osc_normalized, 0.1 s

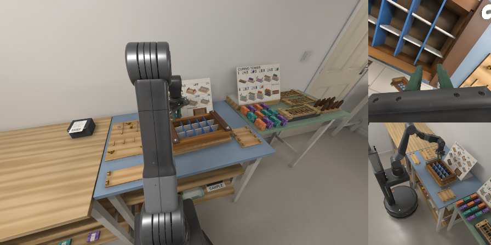R 573 -153 994, 0 -1 -100, -58 81 -1, 30. Base. Camera -85 -23 1490, 76 -20 -62, -26 -97 0

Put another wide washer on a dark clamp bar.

[0.061, 0.132, 0.000, 0.003, 0.001, 0.067, 0.46, 0.000, 0.000, 0.000]
